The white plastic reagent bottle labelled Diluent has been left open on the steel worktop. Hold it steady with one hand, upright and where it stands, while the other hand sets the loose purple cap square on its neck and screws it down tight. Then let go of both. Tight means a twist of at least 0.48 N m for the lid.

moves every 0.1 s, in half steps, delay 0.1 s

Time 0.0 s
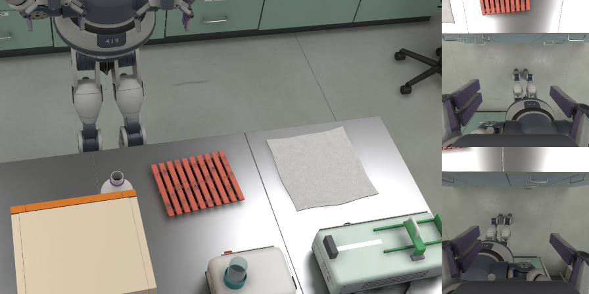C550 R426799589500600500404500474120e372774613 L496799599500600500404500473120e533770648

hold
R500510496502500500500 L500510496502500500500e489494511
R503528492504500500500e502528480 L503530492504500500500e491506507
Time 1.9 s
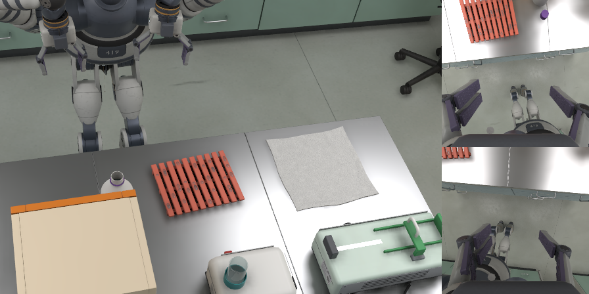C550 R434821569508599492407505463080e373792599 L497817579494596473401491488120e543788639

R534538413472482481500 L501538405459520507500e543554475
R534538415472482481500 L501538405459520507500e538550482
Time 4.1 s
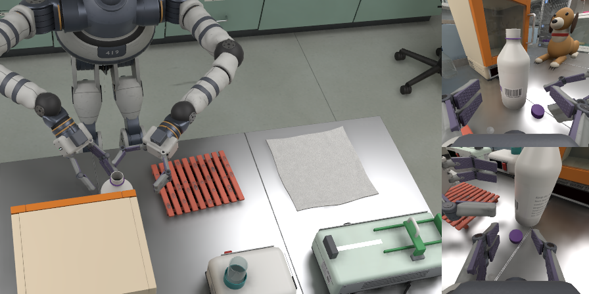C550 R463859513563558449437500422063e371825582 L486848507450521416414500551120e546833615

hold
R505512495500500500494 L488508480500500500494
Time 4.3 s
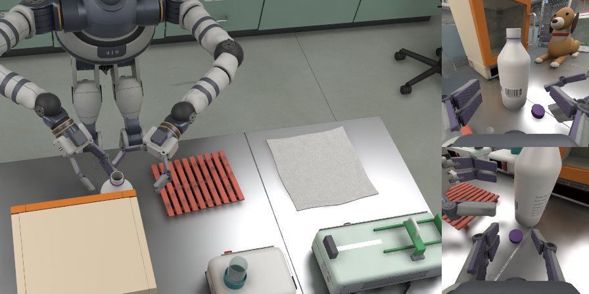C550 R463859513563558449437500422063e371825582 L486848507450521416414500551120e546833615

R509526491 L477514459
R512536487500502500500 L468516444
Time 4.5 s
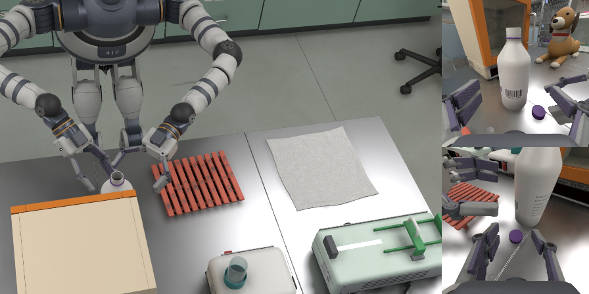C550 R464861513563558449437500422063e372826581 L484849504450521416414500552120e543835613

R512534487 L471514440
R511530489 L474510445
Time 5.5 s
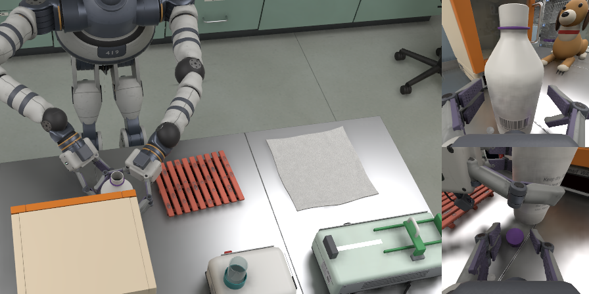C550 R467870510563557448436500423057e376829579 L477852489450521416414500551114e519844604

R500500500500500500460 L500498500500500500460
L500500500
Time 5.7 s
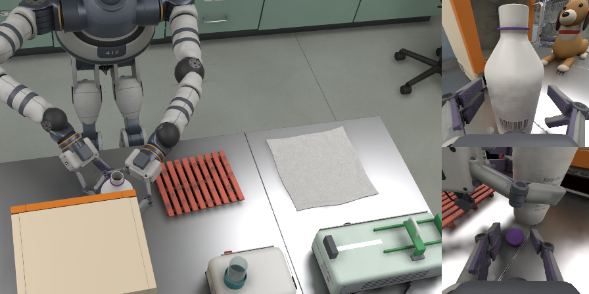C550 R467869510563557448436500423046e376829579 L477852489450521416414500551112e518844604

R500502498500502500460 L500502500500500500460
R500502498500502500490 L500500500500500500460
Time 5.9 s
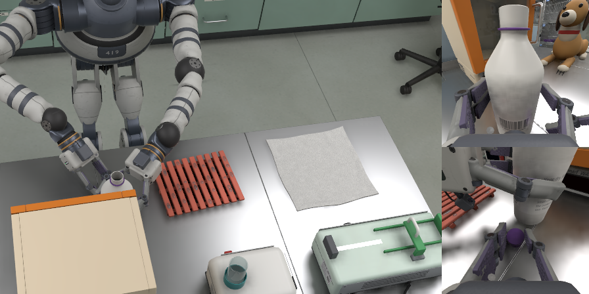C550 R467869510563557448436500423034e376829579 L477852489450521416414500551080e518844604

R500502500500500500490 L498500500500500500490
R500502500500500502490 L498500500500500500490
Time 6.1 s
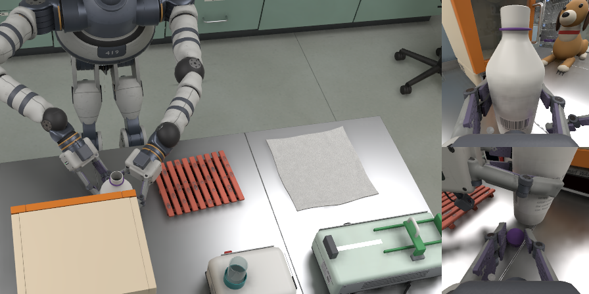C550 R467869510563557448436500423034e376829579 L477852489450521416414500551080e518844604

L498500500500500500490
hold
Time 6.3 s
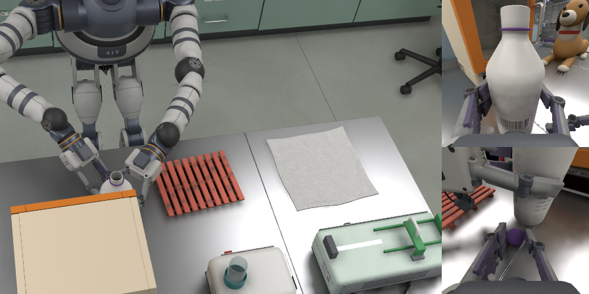C550 R467869510563557447436500423034e376828579 L477852489450521416414500551080e518844604

hold
hold
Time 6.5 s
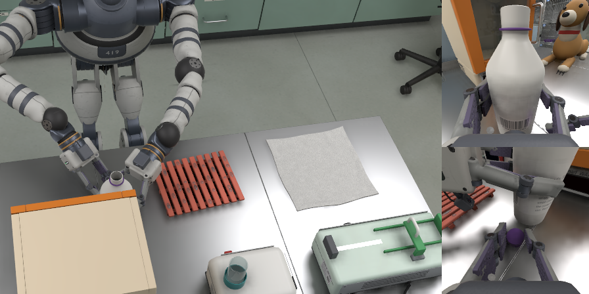C550 R467869510563557447436500423034e376828579 L477852489450521416414500551080e519844604

hold
R495478509500502500500
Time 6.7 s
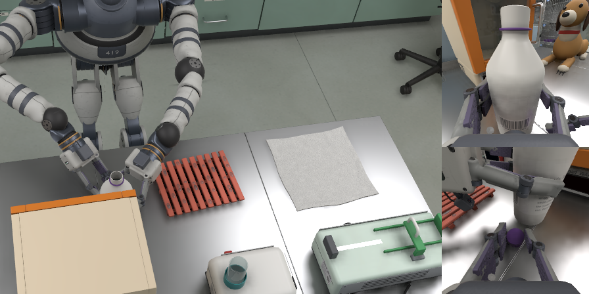C550 R467869510563557447436500423034e376828579 L477852489450521416414500551080e519844604

R489450521500506500500
R486414531500510500500e478460518
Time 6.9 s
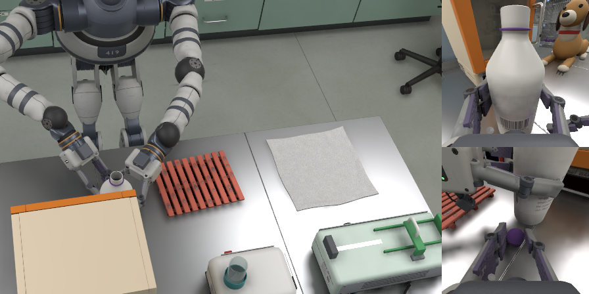C550 R466866511562557446435500424034e374826580 L477852489450521416414500551080e519844604

R486398533500512500500e480456520
R489386527500512500500e487450521
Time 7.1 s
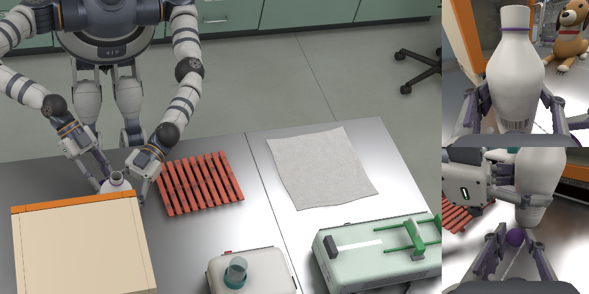C550 R465856515560557444432500427034e372822582 L477852489450521416414500551080e518844604

R492382519502512500500e500446518 L500500500
R499384506502512500500
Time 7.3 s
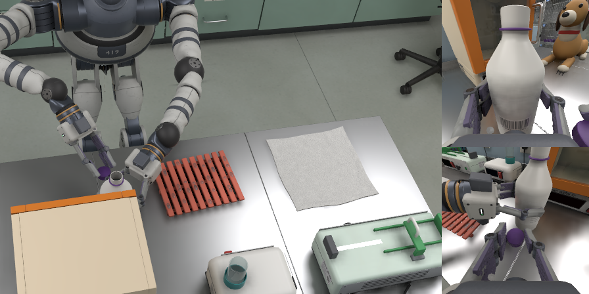C550 R464845517558557441429500430034e372817583 L476852489450521416414500551080e518844604

R505382495500512500500
R513386477500512500500
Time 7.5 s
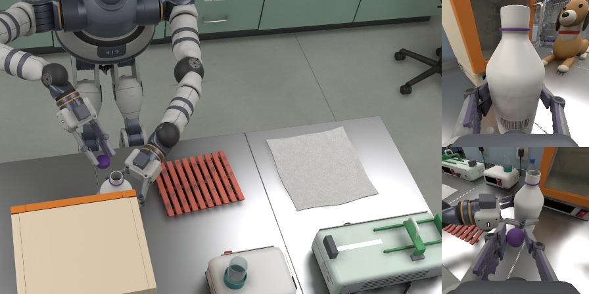C550 R464834516555557440426500433034e374812585 L476852489450521416414500551080e518844604

R521392460500512500500
R531408439500514500500e592470491
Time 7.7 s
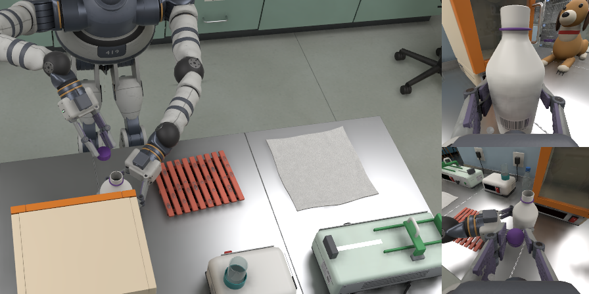C550 R465824513553558438424500435034e380807585 L476852489450521416414500551080e518844604

R539426422498514500500
R540454416496514500500
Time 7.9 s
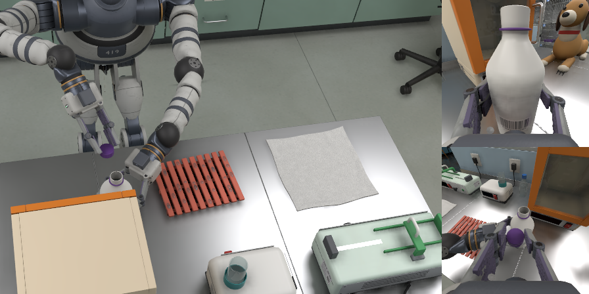C550 R469816506550559437421501438034e391805583 L476852489450521416414500551080e518844604

R538476420496512498500
R530498433496510498500
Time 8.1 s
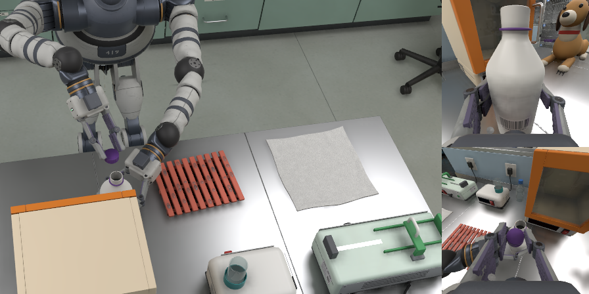C550 R473813499548558435419501441034e403805583 L476852489450521416414500551080e518844604

R522510450496508500500
R511514471
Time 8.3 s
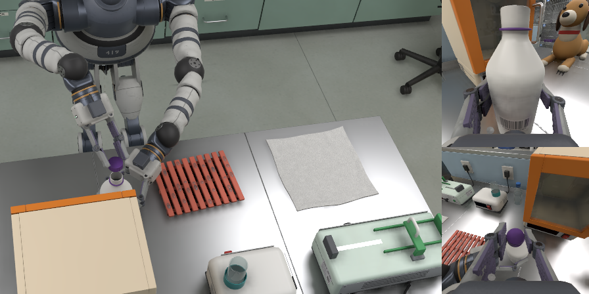C550 R475814494547558433418501443034e411807583 L476852489450521416414500551080e518844604

R504510486
hold
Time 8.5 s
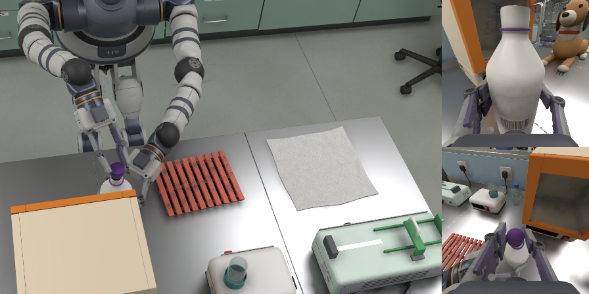C550 R476815492546557432417500444034e413808583 L476852489450521416414500551080e518844604

hold
hold
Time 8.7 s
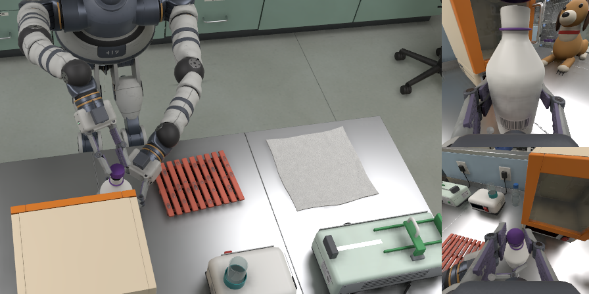C550 R476815492546557432417500444034e413808583 L476852489450521416414500551080e518844604

R500504498
R498506496
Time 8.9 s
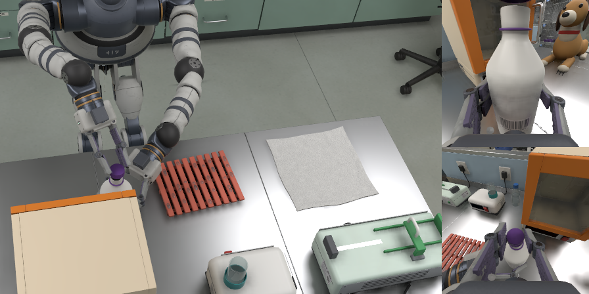C550 R476815492546557432417500444034e413808582 L476852489450521416414500551080e518844604

R498510496
R498512496
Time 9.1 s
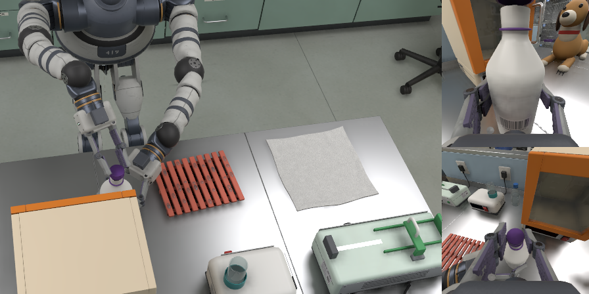C550 R475816492546557432417500444034e413808582 L476852489450521416414500551080e518844604

R498514498
R498514500
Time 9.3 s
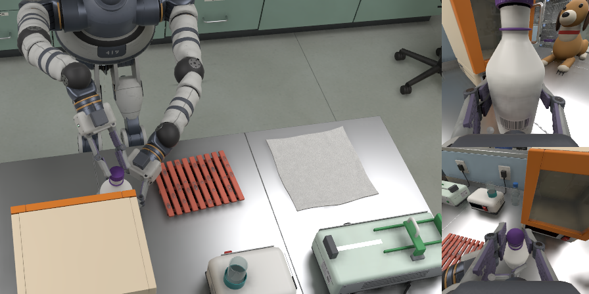C550 R475818491546557432417500444034e412809582 L476852489450521416414500551080e518844604

R500512500
R500512500
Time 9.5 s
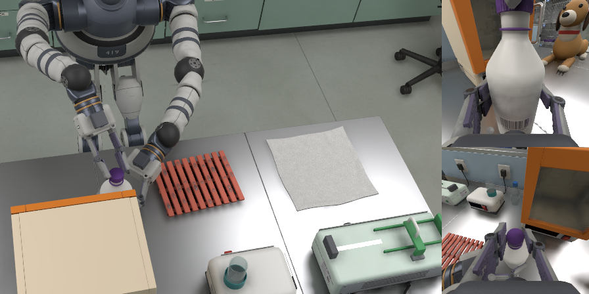C550 R475819491546557432417500444034e411809582 L476852489450521416414500551080e518844604

R500512500
R500510500
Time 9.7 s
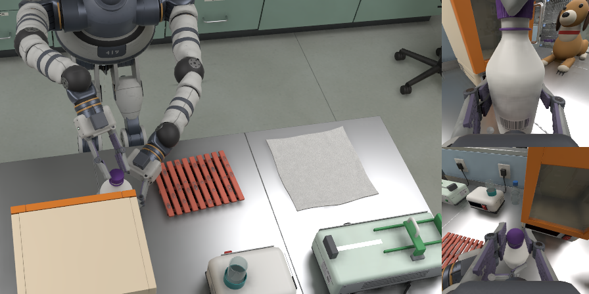C550 R475820491546557432417500444034e410809581 L477852489450521416414500551080e518844604

hold
R500500498
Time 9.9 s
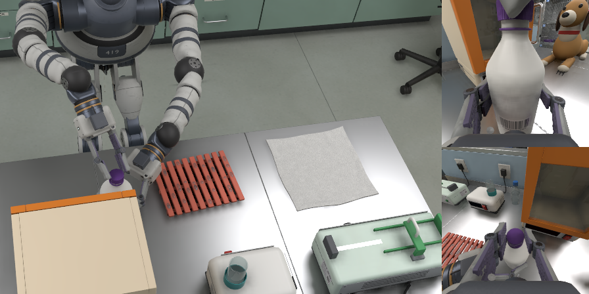C550 R475820492546557432417500444034e410809581 L476852489450521416414500551080e518844604

hold
hold
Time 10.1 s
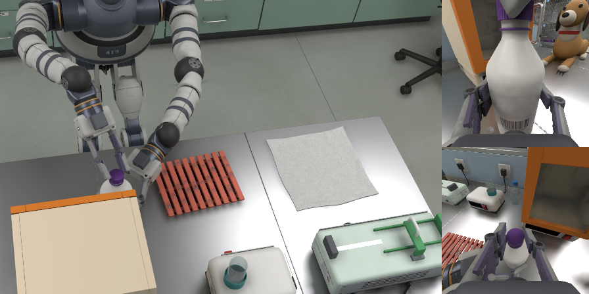C550 R475820491546557432417500444034e410809581 L477852489450521416414500551080e518844604

hold
hold
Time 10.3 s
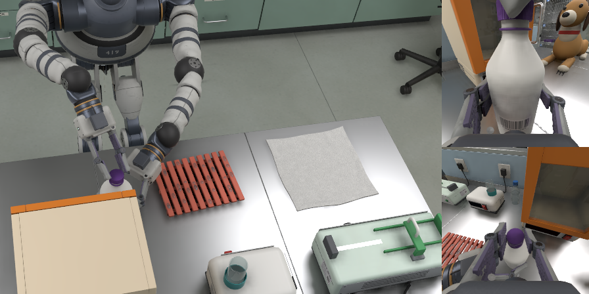C550 R475820491546557432417500444034e410809581 L477852489450521416414500551080e518844604

hold
R502500500500518500500
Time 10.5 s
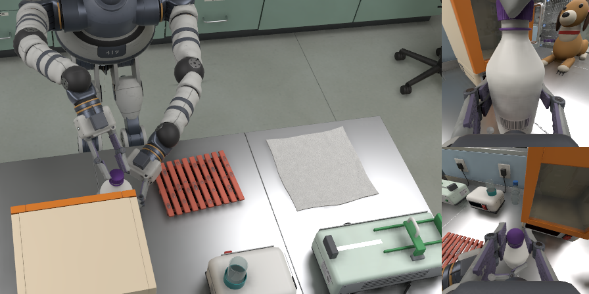C550 R475820491546557432417500444034e410809581 L477852489450521416414500551080e518844604

R502500500500534500500
R504502502500546500500
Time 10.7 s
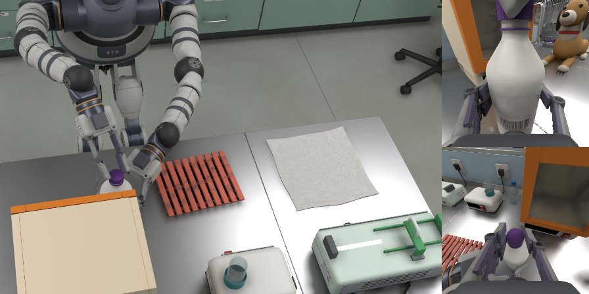C550 R475820492539557428412500453034e412808582 L477852489450521416414500551080e518844604

R504502500500548500514
R504502500500548500500
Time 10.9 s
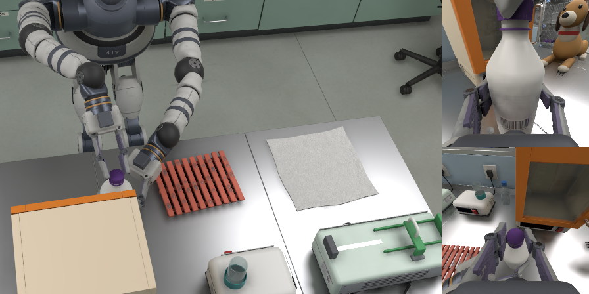C550 R476820492527557422405500467034e417806584 L477852489450520416414500551080e518844604

R504502500500540500500
R502502500500524500500
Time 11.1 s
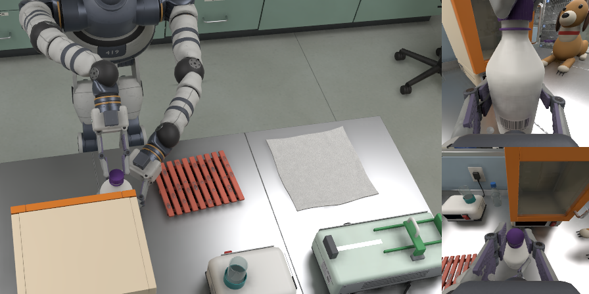C550 R476820492515557419402500482036e424807587 L477852489450520416414500551080e518844604

hold
R500500500500502500500
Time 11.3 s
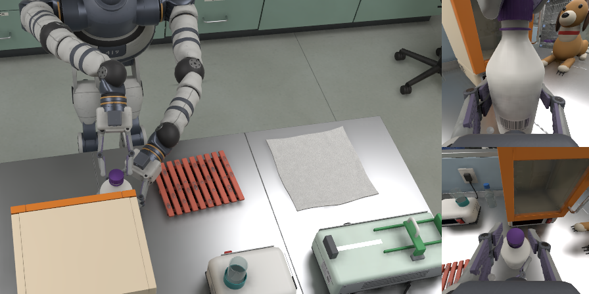C550 R476820492512557419401500486049e427807587 L476852489450521416414500551080e518844604

R500500500
hold
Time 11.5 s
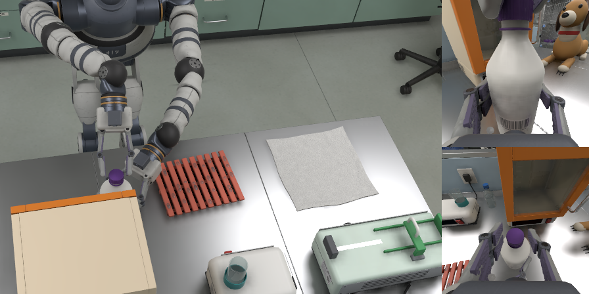C550 R476820492512557419401500486049e427807587 L476852489450520416414500551080e518844604

hold
hold
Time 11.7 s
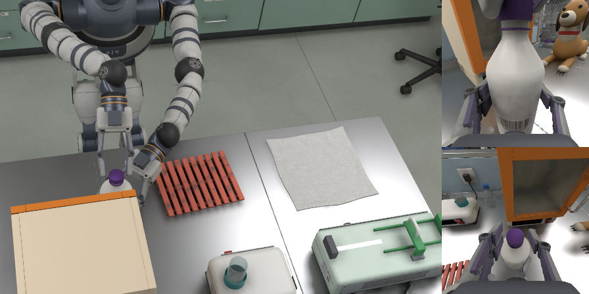C550 R476820492512557419401500486049e427808587 L476852489450520416414500551080e518844604

R498502498496478500500
R496506500492456497500
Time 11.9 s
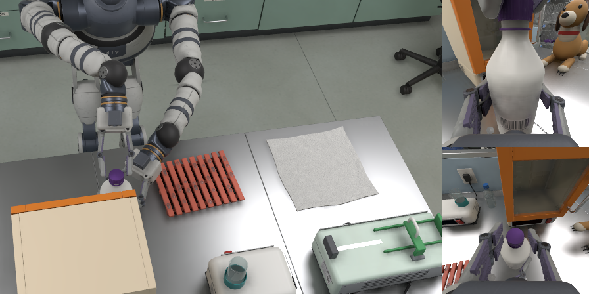C550 R476820492514557419402500482049e425807587 L477852489450520416414500551080e518844604

R490508501491438495500e363500464
R492512503491424493500e373532463
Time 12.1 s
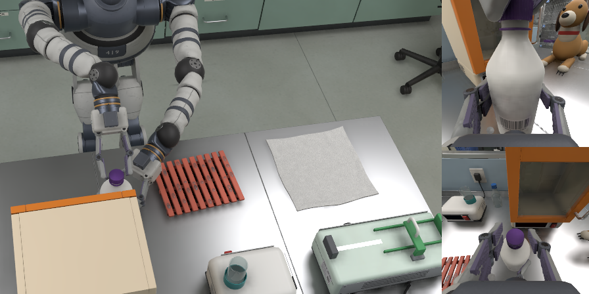C550 R476821492530554421407500464049e412805584 L476852489450521416414500551080e518844604

R492512501489416493500e400560462
R490506497489430491500e439560471
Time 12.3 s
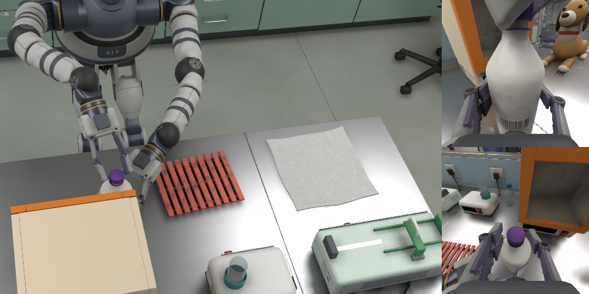C550 R475822492551551431419500441049e402810580 L477852489450520416414500551080e518844604

R492502497491454493500e472550481
R496502498495470493500e495534487
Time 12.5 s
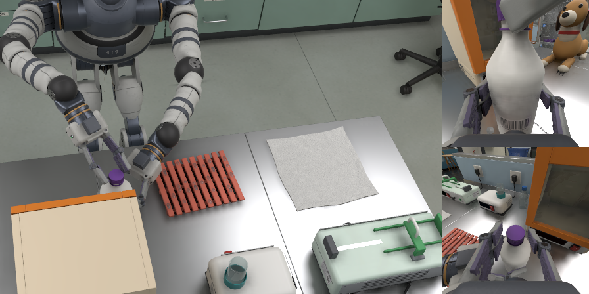C550 R474823492564547439431500428049e399815578 L476852489450521416414500551080e518844604

R496502498496474496500
R496504496498474496500
